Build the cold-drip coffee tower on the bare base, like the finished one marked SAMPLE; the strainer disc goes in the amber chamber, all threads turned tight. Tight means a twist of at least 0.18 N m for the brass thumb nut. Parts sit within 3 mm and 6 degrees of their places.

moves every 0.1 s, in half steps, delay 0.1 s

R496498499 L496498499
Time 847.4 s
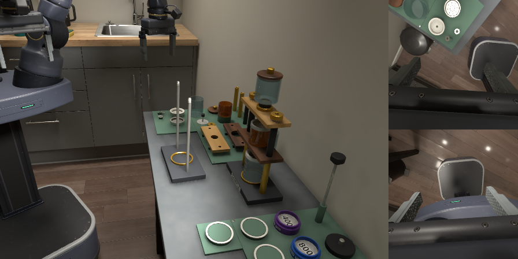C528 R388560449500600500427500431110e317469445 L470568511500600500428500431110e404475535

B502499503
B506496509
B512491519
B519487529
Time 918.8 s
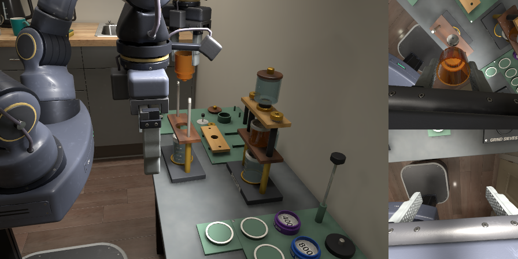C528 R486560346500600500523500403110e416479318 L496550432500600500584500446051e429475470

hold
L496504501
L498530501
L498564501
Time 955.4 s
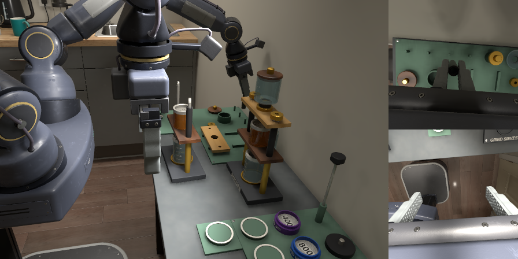C528 R486560346500600500523500403110e416479318 L546588494534594508522500402015e455501493

L433426442
L431430441
L431436441
L429438441
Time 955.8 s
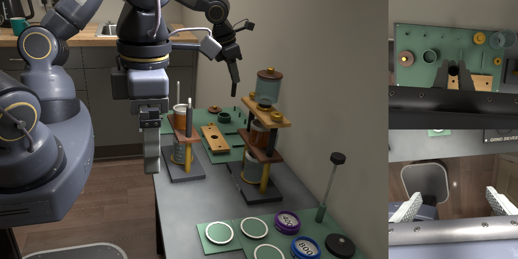C528 R486560346500600500523500403110e416479318 L532574482534594508522500402015e442487488

L428440438
L428442438
L427442436
L427444436
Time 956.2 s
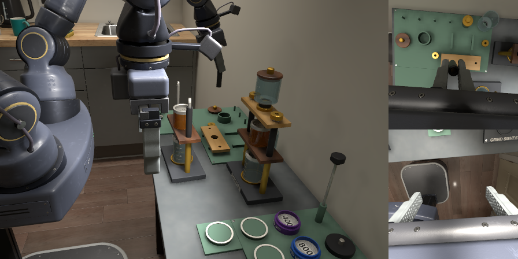C528 R486560346500600500523500403110e416479318 L518562470534594508521500402015e428477485

L425444435
L425448435
L423450433
L427456436
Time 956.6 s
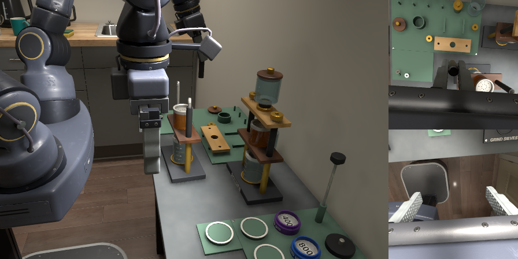C528 R486560346500600500523500403110e416479318 L505552458534594508522500402015e415472483

L437468445
L449482459
L469494477
hold
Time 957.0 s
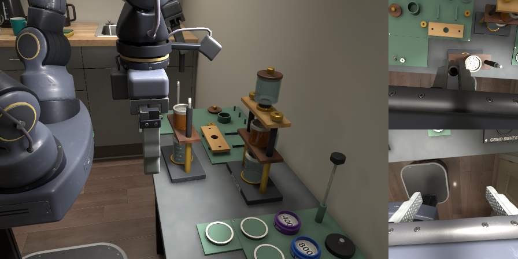C528 R486560346500600500523500403110e416479318 L493547448534594508522500402015e408471482

hold
hold
hold
L498514499
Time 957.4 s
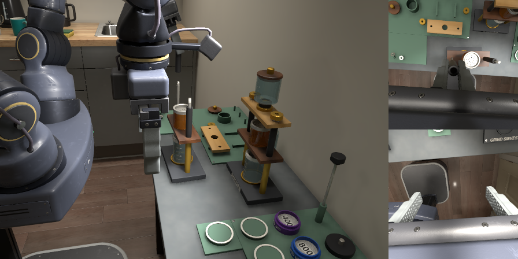C528 R486560346500600500523500403110e416479318 L492547447533594507522500402015e408471482

L498528499501500498500
L500532500
L498524501
L498520501
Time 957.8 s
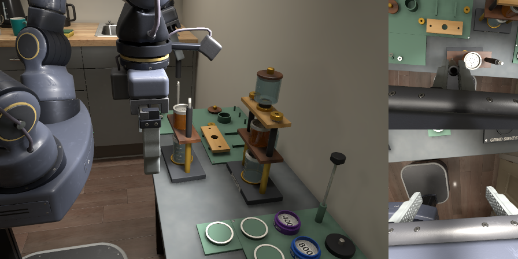C528 R486560346500600500523500403110e416479318 L493552447534594508521500402015e410471482

L498518501
L498512501
hold
hold
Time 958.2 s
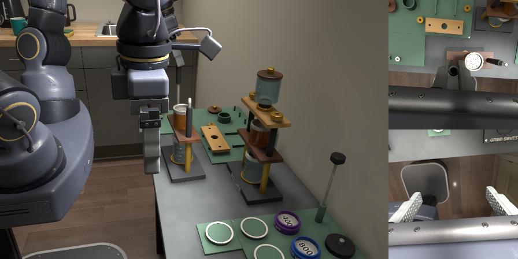C528 R486560346500600500523500403110e416479318 L493555447534594508521500402015e411471482

hold
L498522499
L498550499
L498574501
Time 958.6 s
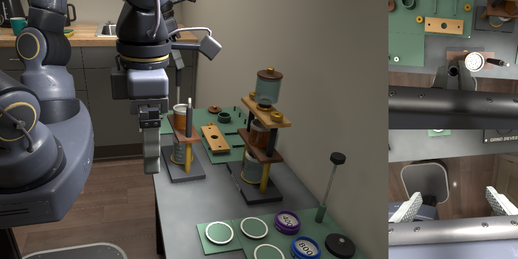C528 R486560346500600500523500403110e416479318 L493560447534594508522500402015e413472481

L498584501
L498580501
L498572499
L498550499
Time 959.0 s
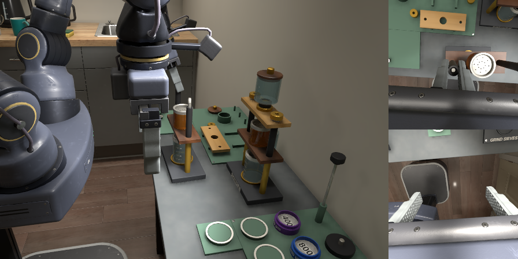C528 R486560346500600500523500403110e416479318 L493577447534594508522500402015e422473478

L496532499
hold
L498502501
hold
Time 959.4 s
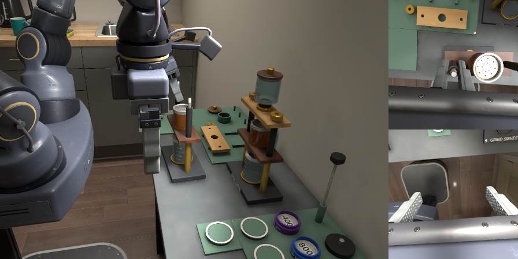C528 R486560346500600500523500403110e416479318 L493581447534594507521500402015e425474477

hold
L498502501500500500515
hold
hold
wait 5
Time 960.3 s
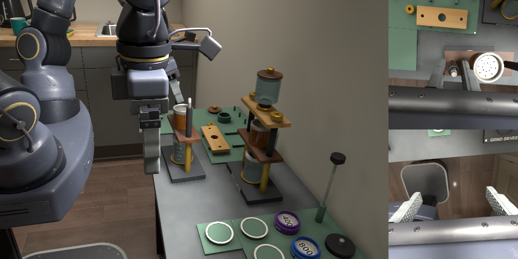C528 R486560346500600500523500403110e416479318 L493581447534594508521500402030e425474477

L498478499
L498446499
L501418502501506502500
L508408508505516505500
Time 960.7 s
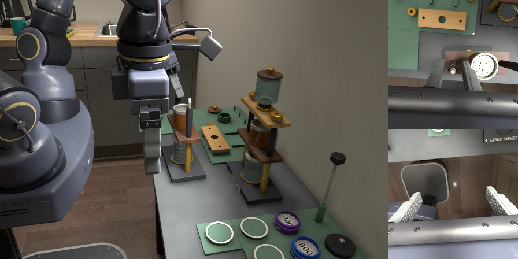C528 R486560346500600500523500403110e416479318 L493572447534594507520501402030e419473479

L517422513508526508540
L523452515509534511540
L523482515509538511540
L524500517509538511540
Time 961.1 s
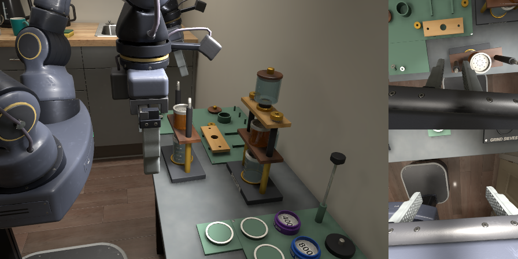C528 R486560346500600500523500403110e416479318 L498561450528596506494508400038e418473482

L522508517509538511540
L523516515507538510530e538516513
L523520515507538510500
L524524517507540510500
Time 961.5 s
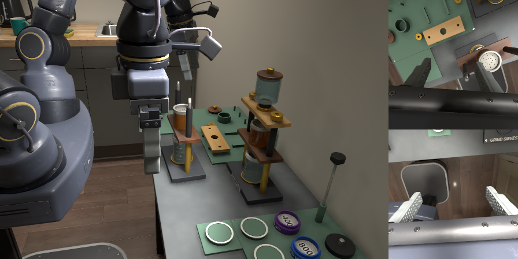C528 R486560346500600500523500403110e416479318 L502564453522597505471511405075e426476484

L522528517506540510500
L522532517506540510500
L523534515506538510500
L525536515506538510500
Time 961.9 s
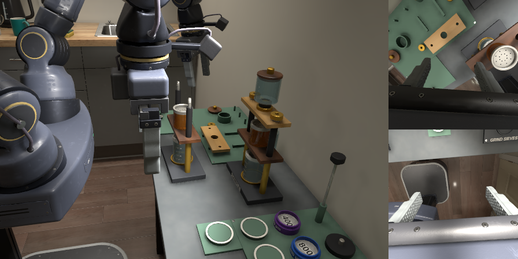C528 R486560346500600500523500403110e416479318 L508571456516599503445512418075e434481486

L524540517504540509500
L524542517504540509500
L523544515502540509500
L523548515502540509500
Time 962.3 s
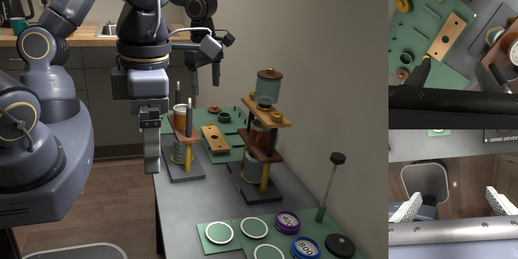C528 R486560346500600500523500403110e416479318 L514581460509600502421508440075e443487488

L522554517502540509500
L523560515500538506500
L523570515500540508500
L525584515500540508500
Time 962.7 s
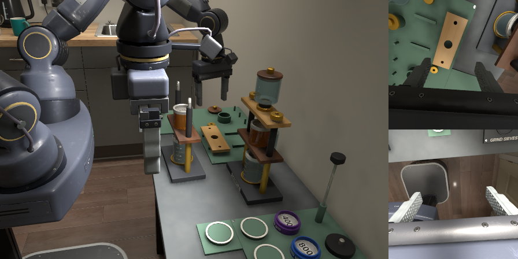C528 R486560346500600500523500403110e416479318 L519594463503600500407503464075e453497491

L519590514500532506500
L512588510499522504500
L505564505499512502500
L501534502
